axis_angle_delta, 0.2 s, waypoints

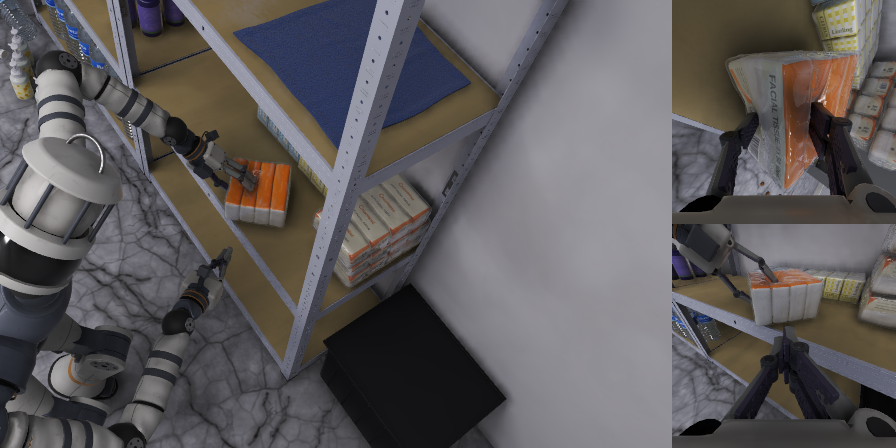R 349 313 52, 22 94 -27, 97 -23 0, 0. L 337 516 65, 70 -1 -71, 71 0 70, 65. Camera 509 -371 1377, 6 53 -84, 98 14 16

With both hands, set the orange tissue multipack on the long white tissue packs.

right position: 0.2 0.8 -0.3; rotation: -0.73 0.17 -0.66 0.1; gripper: 0.0
left position: 3.6 -4.7 0.0; rotation: 0.03 0.03 -1.00 6.1; gripper: 4.5
